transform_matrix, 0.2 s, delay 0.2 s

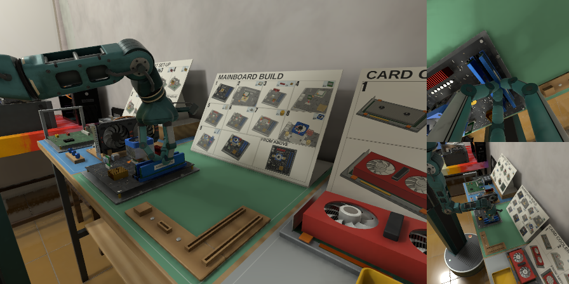R 303 204 860, 2 -4 -100, -18 -98 4, 1, tips 0 -6 151, 12 7 152, -6 3 150. Base. Camera 480 -314 1060, -8 95 -29, 100 8 -2
matrix: 0.984 -0.175 0.020 0.303 -0.174 -0.984 -0.039 0.204 0.026 0.035 -0.999 0.860; gripper: 0.001; thumb: 0.000 -0.006 0.151; index: 0.012 0.007 0.152; middle: -0.006 0.003 0.150
base: 0.000 0.000 0.000

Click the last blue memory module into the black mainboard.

matrix: 0.984 -0.176 0.020 0.303 -0.175 -0.984 -0.041 0.204 0.026 0.037 -0.999 0.845; gripper: 0.039; thumb: 0.000 0.022 0.130; index: -0.026 -0.015 0.117; middle: 0.027 -0.016 0.117
